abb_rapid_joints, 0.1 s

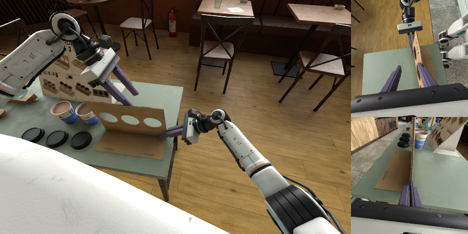R joints 42 -8 -51 47 -97 64 -80, 435 213 19, -22 80 -56, 97 25 -1, 4. L joints 29 65 -15 105 -87 94 -51, 434 327 195, 12 -42 -90, -97 -24 -1, 55. Torso joints 374. Base. Head 23 52. Camera 139 29 577, 57 24 -78, 39 -92 0
T_ROB_R: MoveAbsJ [42.1,-8.2,-50.7,46.8,-97.1,64.1,-80.5], vmax, fine, tool0;
T_ROB_R: g_MoveTo 3.6;
T_ROB_L: MoveAbsJ [28.9,65.1,-15.1,104.6,-87.2,93.7,-50.8], vmax, fine, tool0;
T_ROB_L: g_MoveTo 55.2;
Set_torso [374.2];
Set_base [0.0,0.0,0.0];
Set_head [22.8,51.7];

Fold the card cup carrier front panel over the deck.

T_ROB_R: MoveAbsJ [42.1,-8.2,-50.8,46.3,-97.5,63.7,-80.5], vmax, fine, tool0;
T_ROB_R: g_MoveTo 0.0;
T_ROB_L: MoveAbsJ [30.8,64.7,-17.0,104.1,-85.3,97.8,-47.9], vmax, fine, tool0;
T_ROB_L: g_MoveTo 55.6;
Set_base [-0.1,0.0,0.0];
Set_head [22.7,51.6];
